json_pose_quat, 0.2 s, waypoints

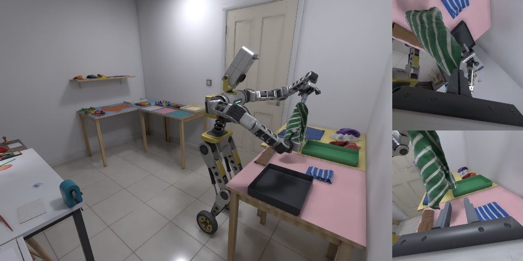R 534 -51 967, 12 97 -21, 99 -13 0, 30. L 494 145 1172, 2 -71 -71, 58 -57 58, 2. Base. Camera 762 -1213 1429, -61 71 -34, 76 65 -2
{"right": {"position": [0.534, -0.051, 0.967], "rotation": [0.417, -0.584, -0.513, -0.471], "gripper": 0.030}, "left": {"position": [0.494, 0.145, 1.172], "rotation": [0.366, 0.879, 0.286, -0.108], "gripper": 0.002}, "base": [0.000, 0.000, 0.000]}

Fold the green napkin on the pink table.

{"left": {"gripper": 0.000}}
